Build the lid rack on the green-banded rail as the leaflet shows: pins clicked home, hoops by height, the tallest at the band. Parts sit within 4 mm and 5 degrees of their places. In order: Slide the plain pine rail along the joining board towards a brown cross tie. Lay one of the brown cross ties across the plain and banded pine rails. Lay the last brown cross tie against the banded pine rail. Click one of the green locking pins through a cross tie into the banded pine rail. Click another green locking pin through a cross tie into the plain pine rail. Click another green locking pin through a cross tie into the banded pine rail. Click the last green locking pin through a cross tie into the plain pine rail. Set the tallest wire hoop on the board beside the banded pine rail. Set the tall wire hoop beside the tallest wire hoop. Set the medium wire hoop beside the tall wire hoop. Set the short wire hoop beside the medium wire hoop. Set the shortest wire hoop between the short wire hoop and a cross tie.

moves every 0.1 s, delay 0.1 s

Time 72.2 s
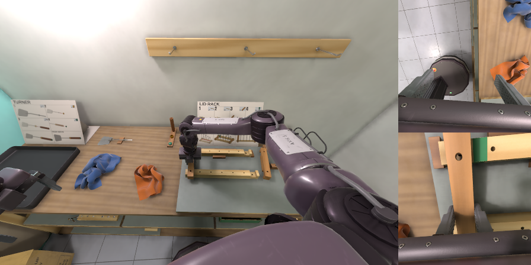C544 R489664353500600506600500501032e555570328 L392599274500600500516500599110e382519202

R501505500499500500500e494500500
R501506499e494500500
R500504499
R501502500
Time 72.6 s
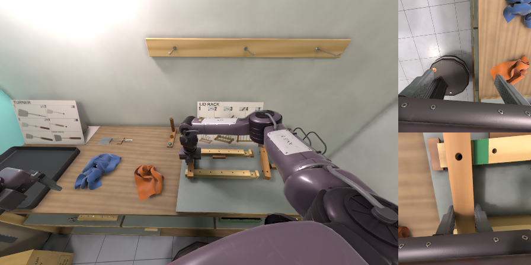C544 R489667354500600505600500501032e554570328 L392600274500600500516500599110e382519202

R501501502
R501502502497500500500
R501502501495500500500
hold
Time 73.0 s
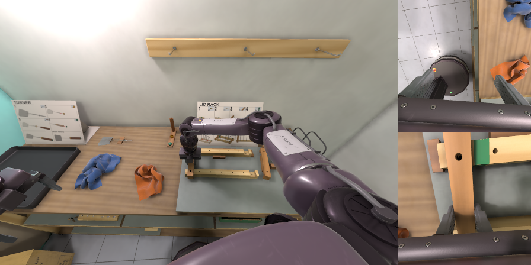C544 R488667355500600505600500500032e553570329 L392600274500600500516500599110e381519202

hold
R501502499
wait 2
R501500499
R501498499498500500519
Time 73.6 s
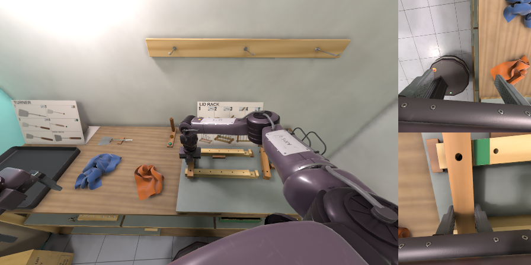C544 R488667355500600502600500500032e552570328 L392600275500600500516500599110e381519202

hold
hold
hold
hold
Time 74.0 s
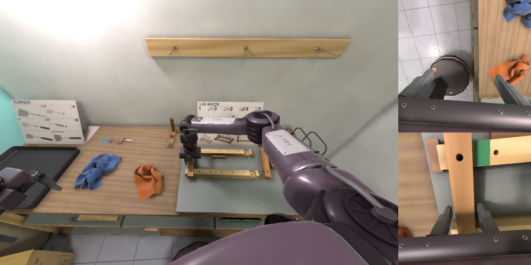C544 R489667355500600501600500500050e552570328 L392600274500600500516500599110e382519202

R502499499
hold
hold
R501499499
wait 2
R501501499503500500500
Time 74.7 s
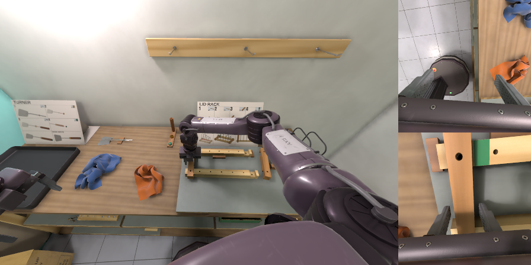C544 R489666355500600501600500500051e552570328 L392600274500600500516500599110e382519202

R501501499505501500460
R501501499503501500460
R501500500501500501460
hold
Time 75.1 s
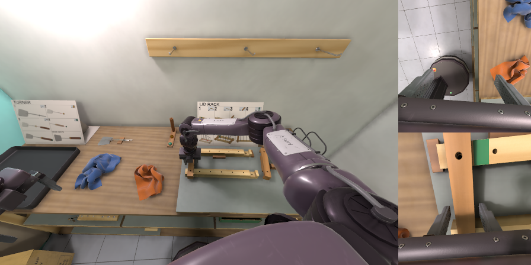C544 R489667355500600505600500499050e553570328 L392600274500600500516500599110e382519202

R501499499500500500465
R501499499
hold
hold
